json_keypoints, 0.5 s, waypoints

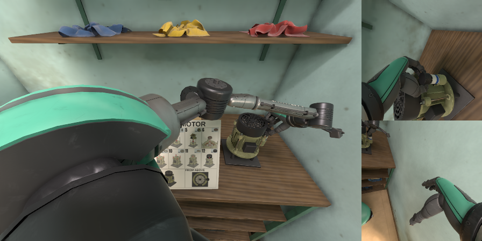R 258 -377 481, 0 0 -100, 99 14 0, 96, tips 15 -12 123, 21 106 124, 4 106 125, -13 107 122, -28 104 102. L 613 219 175, -19 35 -92, -81 -58 -5, 28, tips 15 -24 124, 25 -68 126, 7 -66 124, -11 -43 56, -23 -42 50. Base. Head 57 39. Camera 49 71 586, 42 65 -63, 84 -55 -1
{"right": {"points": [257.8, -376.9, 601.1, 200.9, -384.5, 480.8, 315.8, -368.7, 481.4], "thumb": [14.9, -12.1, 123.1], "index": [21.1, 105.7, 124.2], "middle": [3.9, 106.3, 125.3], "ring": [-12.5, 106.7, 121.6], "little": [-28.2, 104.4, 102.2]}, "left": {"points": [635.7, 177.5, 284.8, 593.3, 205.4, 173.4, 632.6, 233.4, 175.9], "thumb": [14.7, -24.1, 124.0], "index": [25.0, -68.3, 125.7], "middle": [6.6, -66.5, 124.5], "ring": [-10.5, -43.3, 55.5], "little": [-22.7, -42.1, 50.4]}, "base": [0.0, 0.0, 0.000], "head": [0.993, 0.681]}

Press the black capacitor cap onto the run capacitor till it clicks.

{"right": {"points": [258.7, -376.5, 600.9, 201.7, -384.2, 480.7, 316.6, -368.4, 481.1], "thumb": [14.9, -12.0, 123.1]}, "left": {"points": [635.3, 178.1, 266.9, 598.9, 210.2, 156.0, 625.4, 229.0, 157.5], "thumb": [17.4, -55.3, 112.9], "index": [21.4, -50.3, 119.8], "middle": [5.5, -54.9, 119.9], "ring": [-10.7, -42.6, 55.7], "little": [-22.1, -41.8, 51.0]}, "base": [-0.1, 0.0, 0.000], "head": [0.992, 0.681]}
